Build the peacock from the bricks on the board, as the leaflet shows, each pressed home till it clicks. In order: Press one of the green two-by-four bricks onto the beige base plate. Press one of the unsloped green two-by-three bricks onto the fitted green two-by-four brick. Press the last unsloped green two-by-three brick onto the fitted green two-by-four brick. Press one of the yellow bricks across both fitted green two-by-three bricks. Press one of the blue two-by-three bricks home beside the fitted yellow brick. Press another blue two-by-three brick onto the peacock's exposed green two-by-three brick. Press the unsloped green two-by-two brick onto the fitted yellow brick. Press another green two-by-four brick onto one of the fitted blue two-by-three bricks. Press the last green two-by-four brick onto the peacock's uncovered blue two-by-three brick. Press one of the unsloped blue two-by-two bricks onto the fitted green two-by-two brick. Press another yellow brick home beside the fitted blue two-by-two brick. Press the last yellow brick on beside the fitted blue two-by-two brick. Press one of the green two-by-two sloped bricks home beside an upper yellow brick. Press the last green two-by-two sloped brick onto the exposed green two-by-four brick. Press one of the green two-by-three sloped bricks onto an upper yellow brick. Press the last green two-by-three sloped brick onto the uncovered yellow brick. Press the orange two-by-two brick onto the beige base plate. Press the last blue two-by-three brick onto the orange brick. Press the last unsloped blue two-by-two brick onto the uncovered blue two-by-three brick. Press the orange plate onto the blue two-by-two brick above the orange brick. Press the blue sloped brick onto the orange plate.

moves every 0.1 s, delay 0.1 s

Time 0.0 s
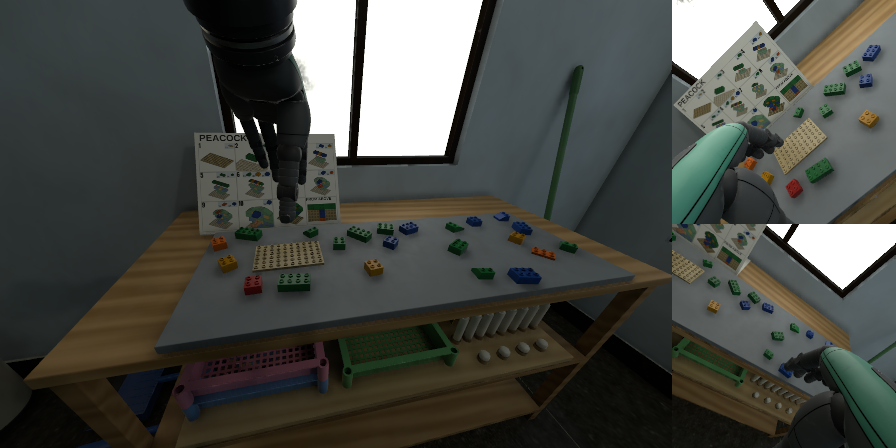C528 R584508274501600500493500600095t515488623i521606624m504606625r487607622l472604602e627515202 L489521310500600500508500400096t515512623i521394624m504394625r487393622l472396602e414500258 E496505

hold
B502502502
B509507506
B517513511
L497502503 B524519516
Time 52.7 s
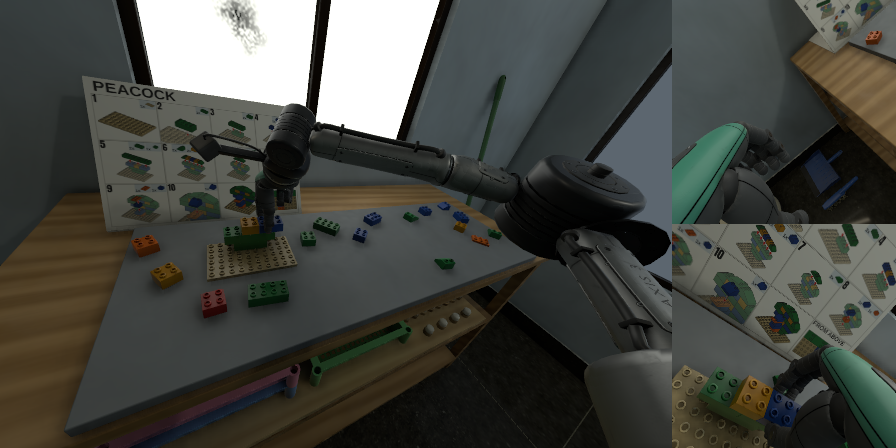C532 R477563345500600500463500593025t515524624i524564626m506566625r490543556l478542551e570517306 L382529226500600500538500407053t515487625i521419625m504419626r488418622l473416609e399539144 E472512

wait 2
R500504500t502513497i499492498m500495498
R500502500500500500500t500501500i500500501m500499500e501497499
R500501500t500499500i500501500m500501500
R500498500t500499500i500502500m500502500
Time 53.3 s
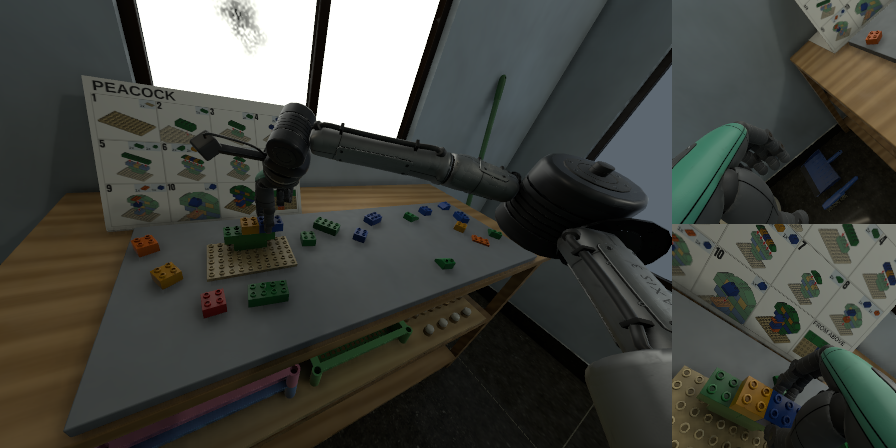C532 R477563345500600500463500593028t515522625i524566626m506567625r490543556l478542551e571516306 L382529226500600500538500407053t515487625i521419625m504419626r488418622l473416609e399539144 E472512

R500489500t500499500i500502499m500502500
R501478500t500498500i500503500m500503500
R501473499t501492500i500510500m500508500r500499504l500499503
R500475499t501489500i500514500m500512500
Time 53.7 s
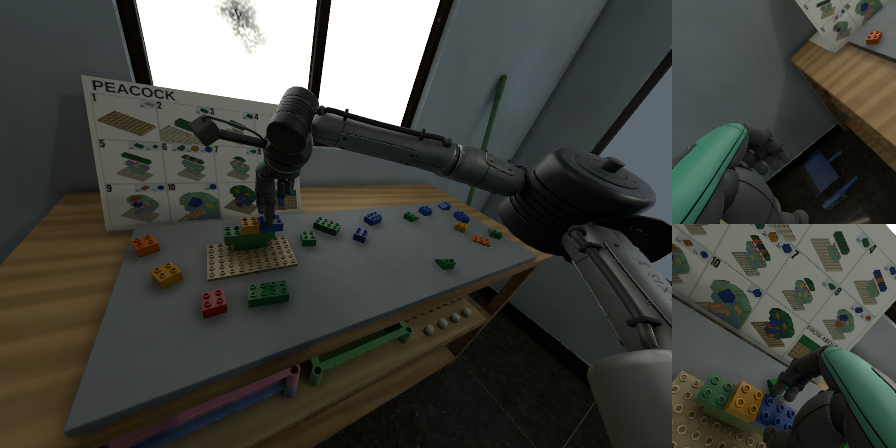C532 R478556345500600500463500593035t515520625i524570626m507571625r490543556l478542551e570514305 L382529226500600500538500407053t515487625i521419625m504419626r488418622l473416609e399539144 E472512

R499485500t500492500r500498507l501498506
Rt500497500m500506500l500499503
R500499500r500500504
Rr500500502l500500502
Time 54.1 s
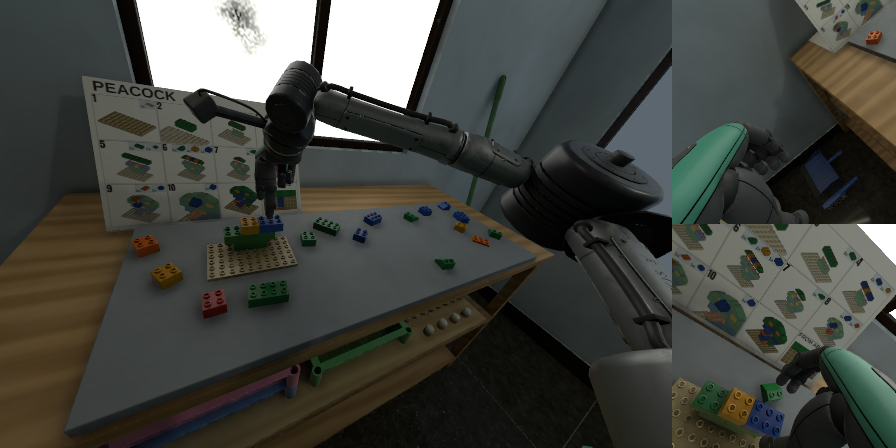C532 R477552345500600499463500593053t515512625i524581626m507581625r490541563l478540556e570513305 L382529226500600500538500407053t515487625i521419625m504419626r488418622l473416609e399539143 E472512

Rr500500502
hold
Rr500500502l501500502 B501497500
B504487500
Rr500499501 B508474500
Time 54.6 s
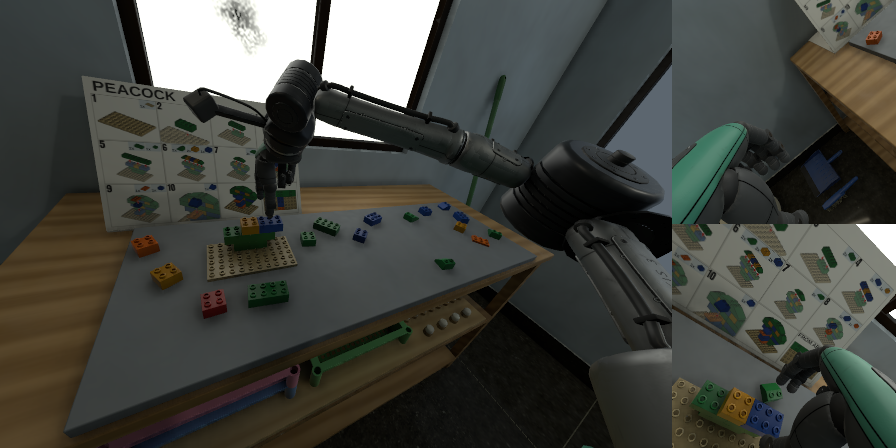C532 R478552345500600500463500593053t515512625i524581626m507581625r490541566l479540559e571513306 L382530226500600500538500407053t515487625i521419625m504419626r488418622l473416609e400539145 E472512

Rl500499501 B512461500
B515452499
B517446499
B518443500
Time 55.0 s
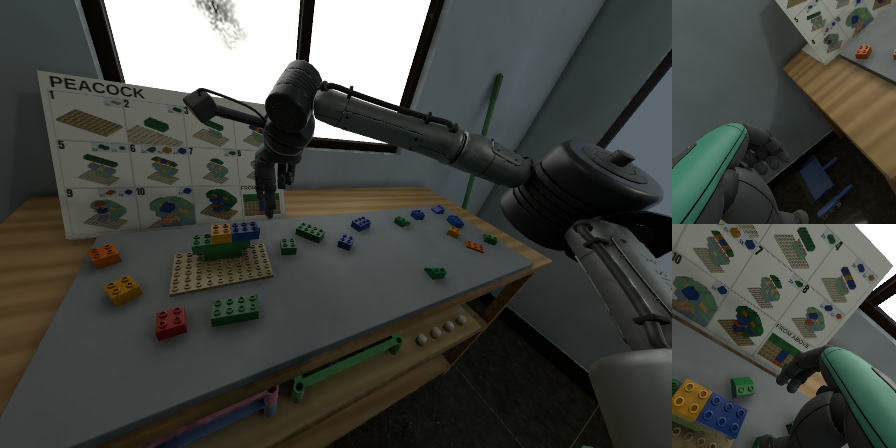C532 R478552345500600500463500593053t515512625i524581626m507581625r490540566l479539560e572513307 L382529226500600500538500407053t515487625i521419625m504419626r488418622l473416609e401539146 E472512

B518444500
B516449500
B514457499
B510468500
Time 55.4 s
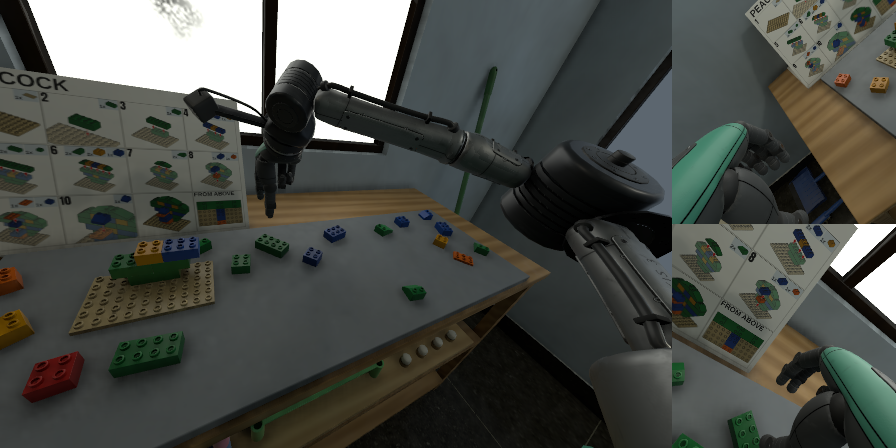C532 R478552345499600499463501593053t515512625i524581626m507581625r490540566l479539560e571513306 L382529226500600500538500407053t515487625i521419625m504419626r488418622l473416609e399539145 E472512

B506482500
hold
hold
hold
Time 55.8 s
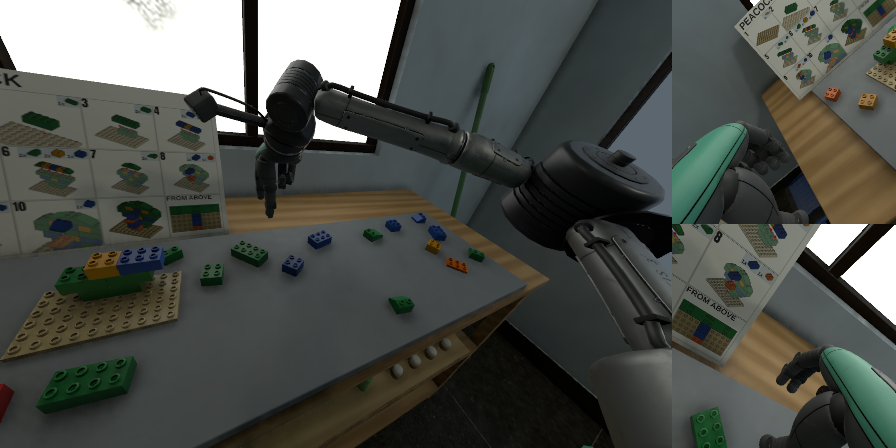C532 R478552345499600499463500593053t515512625i524581626m507581625r490540566l479539560e570513305 L382529226500600500538500407053t515487625i521419625m504419626r488418622l473416609e398539143 E472512

hold
hold
hold
hold
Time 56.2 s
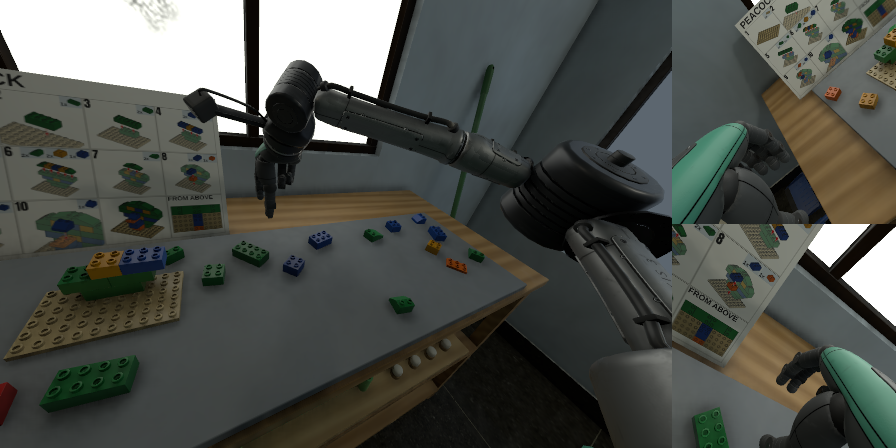C532 R478552345500600499463500593053t515512625i524581626m507581625r490540566l479539560e570513305 L382529226500600500538500407053t515487625i521419625m504419626r488418622l473416609e398539143 E472512

hold
hold
hold
R509500502500504500500
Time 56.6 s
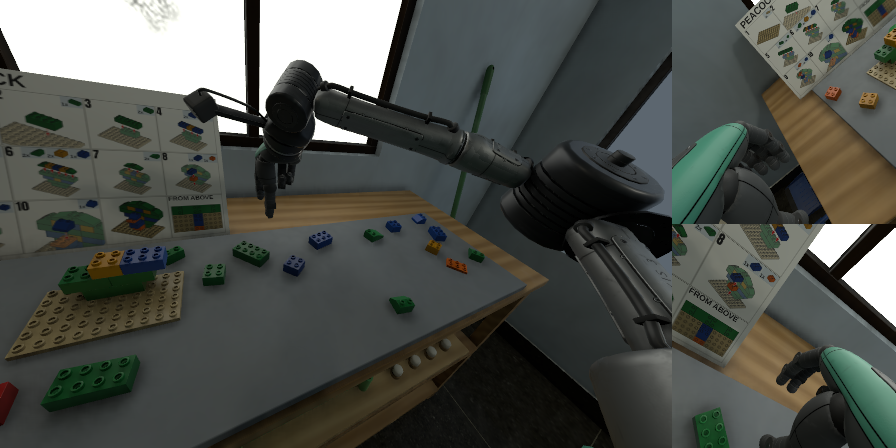C532 R478552345500600499464500593053t515512625i524581626m507581625r490540566l479539560e570513305 L382529226500600500538500407053t515487625i521419625m504419626r488418622l473416609e399539143 E472512

R520502506500509500500
R537504512500516500500
R551505516500523500500e526502493
R559506518500527500500e528504492
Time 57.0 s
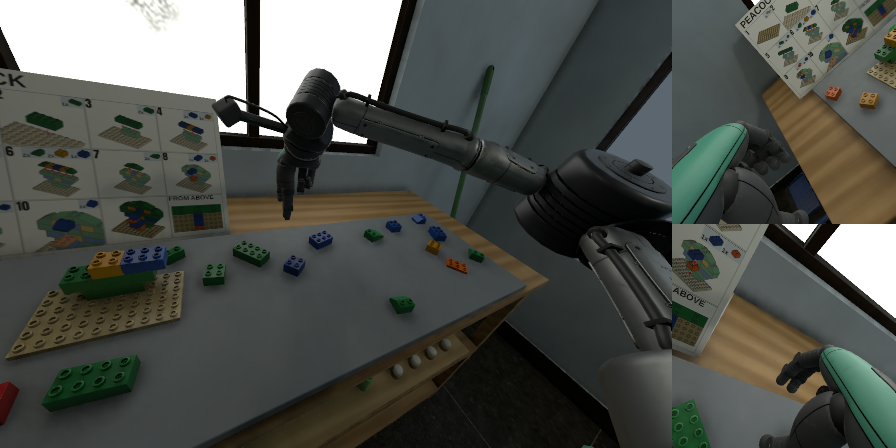C532 R492554350499600500485500599053t515512625i524581626m507581625r490540566l479539560e578514303 L382529226500600500538500407053t515487625i521419625m504419626r488418622l473416609e399539143 E472512

R562506519500529499500e528506491
R564507520500530499500e524505491
R563506520500530499500
R564507519500529499500
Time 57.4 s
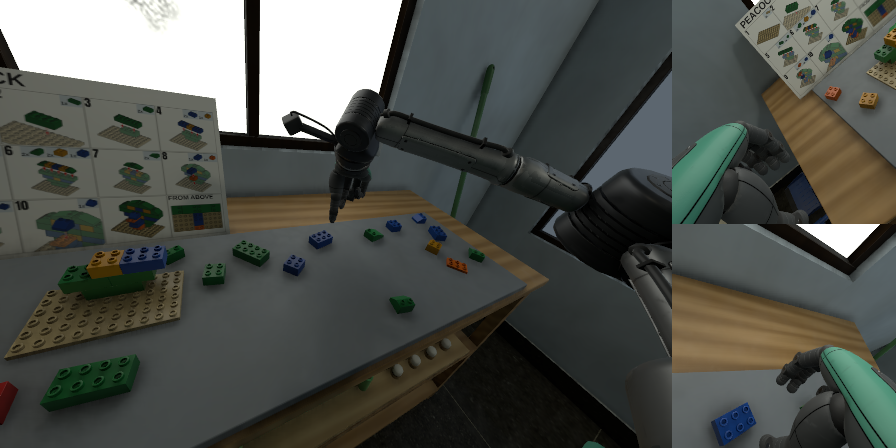C532 R519556358499600500529500596053t515512625i524581626m507581625r490540566l479539560e590516299 L382529226500600500538500407053t515487625i521419625m504419626r488418622l473416609e399539143 E472512

R564508519500529499500
R564507520500530499500e514507493
R564507520500530499500e511504494
R564506520500529499500e508503495
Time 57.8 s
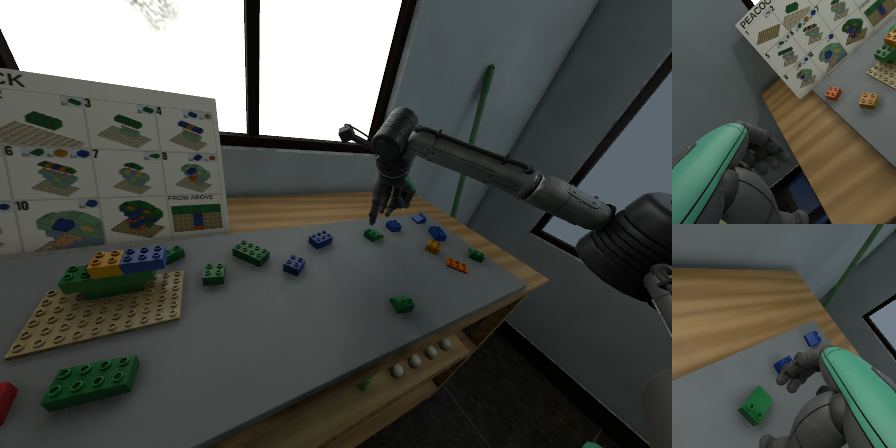C532 R546560367499600500567501574053t515512625i524581626m507581625r490540566l479539560e597520296 L382529226500600500538500407053t515487625i521419625m504419626r488418622l473416609e399539143 E472512

R564507519500529499500
R563507519500530499500
R563507519500530499500
R561506519500528499500
